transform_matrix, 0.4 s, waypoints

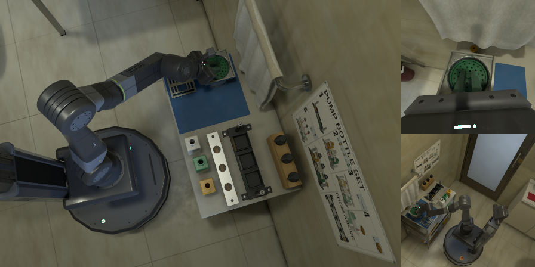R 573 234 846, 62 20 -76, 31 -95 0, 13. Camera 417 -222 1984, 4 20 -98, 97 -22 0
matrix: 0.720 0.315 0.618 0.573 0.242 -0.949 0.201 0.234 0.650 0.005 -0.760 0.846; gripper: 0.013

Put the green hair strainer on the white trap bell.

matrix: 0.722 0.315 0.616 0.572 0.246 -0.949 0.198 0.233 0.646 0.009 -0.763 0.847; gripper: 0.026
